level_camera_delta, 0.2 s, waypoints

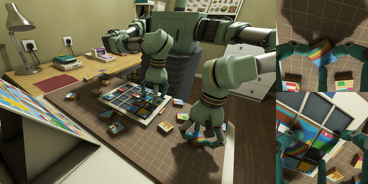R 87 317 485, 1 100 -1, 83 -1 -56, 76, tips 0 -46 147, 41 23 146, -40 23 146. L 217 349 288, 2 100 0, -99 2 -13, 44, tips 0 28 132, 28 -14 132, -28 -14 132. Base. Camera 377, 2 52 86, 100 -4 0

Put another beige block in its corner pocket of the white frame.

R459494530500494500504t500499500i501501501m499501501 L496474502500496500485t500496498i488505495m512504495 B500500500
